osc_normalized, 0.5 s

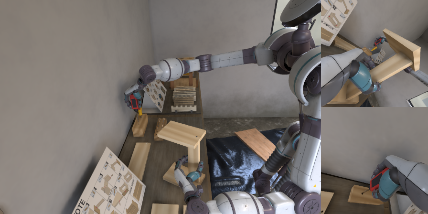R 901 -175 1055, 1 -1 -100, 96 -27 1, 35, tips 9 28 151, 31 79 154, 8 88 155. L 527 253 985, -45 -89 -1, -89 45 0, 48, tips 22 -24 153, 30 -93 155, 6 -93 155. Base. Camera 531 980 1704, 15 -86 -49, -99 -12 -9

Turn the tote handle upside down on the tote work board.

[0.017, 0.001, -0.051, 0.000, 0.000, 0.000, 0.66, 0.000, 0.000, 0.000, 0.000, 0.000, 0.000, 0.000, 0.000, 0.000, 0.000, 0.000, 0.000, 0.000, 0.000, 0.000, 0.44, 0.000, 0.000, 0.000, 0.000, 0.000, 0.000, 0.000, 0.000, 0.000, 0.000, 0.000, 0.000]
